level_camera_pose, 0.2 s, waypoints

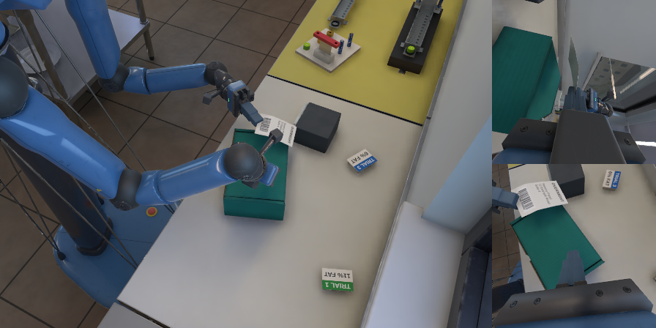R 53 897 628, 28 85 45, 86 0 -52, 0. L 31 908 820, 56 5 -83, 5 -100 -3, 0. Base. Camera 1900, 0 81 59, 100 0 0
R513724407528585545586500448000 L508727455556505417505400497000 B500500500

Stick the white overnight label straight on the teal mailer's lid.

L500727446561505421506400498000
